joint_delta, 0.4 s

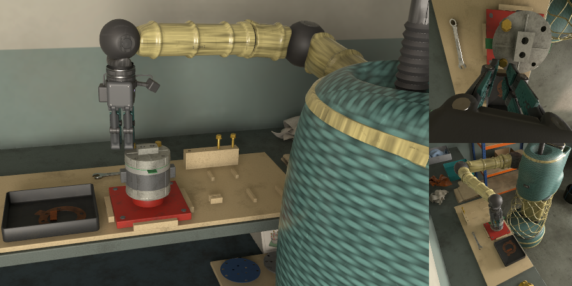R joints 98 28 92 103 98 94 -154, 694 26 179, 1 1 -100, -77 64 0, 19. Torso joints 552. Base. Camera -247 658 642, 66 -65 -38, -69 -72 3

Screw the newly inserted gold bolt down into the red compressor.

R509502488496505493644488 B500500500
